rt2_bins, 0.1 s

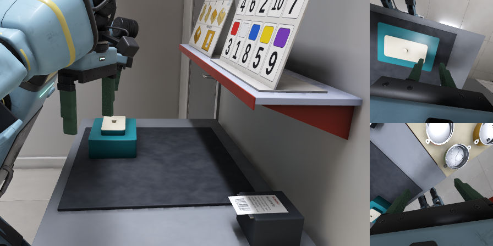R 311 -332 1140, -1 0 -100, -45 -90 1, 110. L 332 346 1055, -17 -1 -98, -1 100 -1, 40. Base. Camera 375 -954 1330, 16 94 -30, 99 -15 5

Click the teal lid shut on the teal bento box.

0 128 128 128 128 128 128 0 128 131 131 128 128 128 163 128 128 128
